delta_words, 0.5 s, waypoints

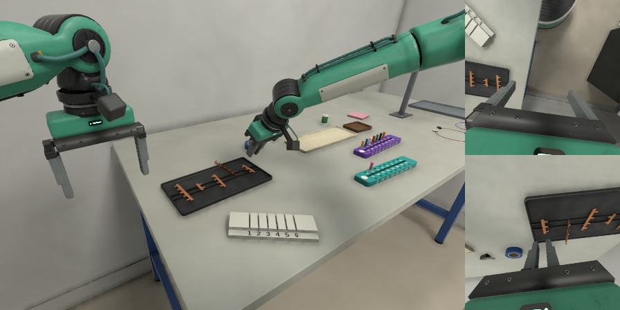R 63 331 654, -33 86 39, -77 0 -64, 15. L -211 232 356, 0 100 0, -81 0 -58, 110. Camera 404, 0 47 88, 100 0 0

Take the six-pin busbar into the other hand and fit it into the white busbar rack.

R left 42 down 12 near 36 tipaway 5 ccw 1 tipleft 4 L right 0 tipaway 0
